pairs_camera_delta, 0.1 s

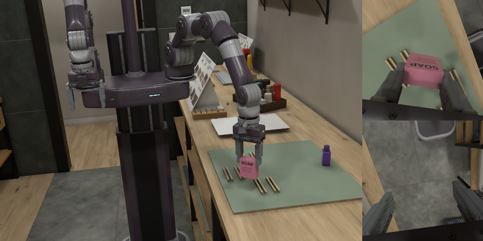R -325 -53 1347, 7 94 34, 99 -10 8, 94. L 226 130 1279, 7 94 33, -84 -13 53, 55. Base. Camera 705, -7 -94 -34

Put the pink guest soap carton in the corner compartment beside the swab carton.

R: position x=+0 y=+0 z=+0 rotation rx=-0.1 ry=+0.0 rz=+0.0 | L: position x=+12 y=-29 z=+45 rotation rx=+0.6 ry=-0.1 rz=+0.1 grip=-6 | base forward=+0 left=+0 turn_left=+0.0
